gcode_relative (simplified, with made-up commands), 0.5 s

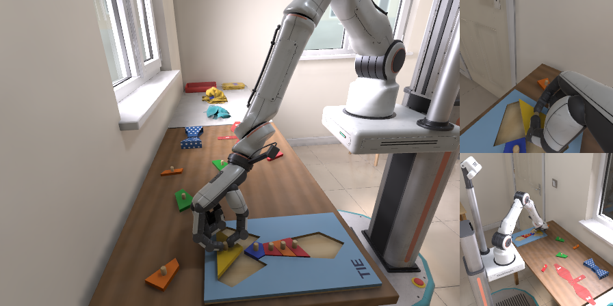R 571 451 31, -15 42 -90, 94 33 0, 0, tips 25 50 154, 26 78 157, 10 64 89, -14 60 79, -31 60 72. Base. Camera 540 867 476, 2 -90 -43, -100 -1 -4

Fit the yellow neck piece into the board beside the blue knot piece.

G91 G1 X0.1 Y-0.6 Z-11.3 A0.0 B0.0 C0.0 S0.1
